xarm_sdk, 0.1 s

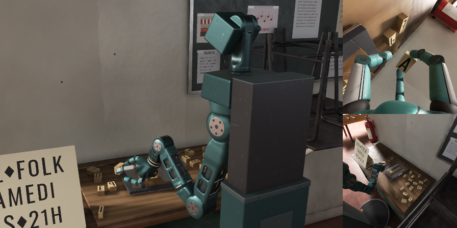R 509 203 98, 73 57 -39, 27 28 92, 50, tips 0 -30 152, 30 17 153, -31 18 152. Base. Camera -847 669 765, 86 -43 -28, -45 -89 1
arm.set_servo_cartesian([509.4, 203.1, 97.5, 113.0, 2.9, 129.2])
arm.set_gripper_position(289)
arm.move_thumb(0.0, -30.1, 151.7)
arm.move_index(30.0, 17.3, 152.8)
arm.move_middle(-30.8, 17.8, 152.5)
base.move(0.0, 0.0, 0.0)

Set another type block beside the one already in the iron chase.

arm.set_servo_cartesian([520.9, 182.6, 98.5, 119.7, 21.7, 142.7])
arm.set_gripper_position(206)
arm.move_thumb(0.0, -29.9, 151.6)
arm.move_index(25.1, 13.9, 151.7)
arm.move_middle(-25.6, 15.3, 151.4)
base.move(0.2, 0.0, 0.0)
